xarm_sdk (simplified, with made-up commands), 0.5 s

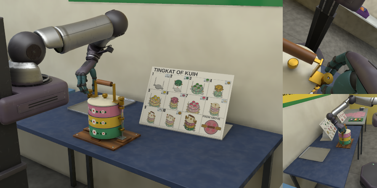R 470 155 209, 0 -16 -99, -100 5 0, 29, tips 15 24 125, 24 69 126, 6 69 126, -9 40 60, -22 40 54. Base. Camera -583 -958 659, 75 58 -30, 61 -79 -1
arm.set_servo_cartesian([469.7, 154.6, 209.3, -179.7, -9.3, -92.7])
arm.set_gripper_position(259)
arm.move_thumb(15.5, 24.4, 124.6)
arm.move_index(24.4, 68.6, 125.7)
arm.move_middle(6.1, 68.7, 125.8)
arm.move_ring(-9.5, 40.4, 60.1)
arm.move_little(-21.6, 40.3, 53.9)
base.move(0.0, 0.0, 0.0)

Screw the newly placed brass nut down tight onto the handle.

arm.set_servo_cartesian([468.2, 154.0, 210.3, -180.0, -10.1, -34.5])
arm.move_thumb(15.4, 24.9, 124.5)
arm.move_index(23.4, 68.6, 125.7)
arm.move_middle(6.1, 68.3, 125.8)
arm.move_ring(-9.5, 40.4, 64.1)
arm.move_little(-21.4, 39.6, 59.0)
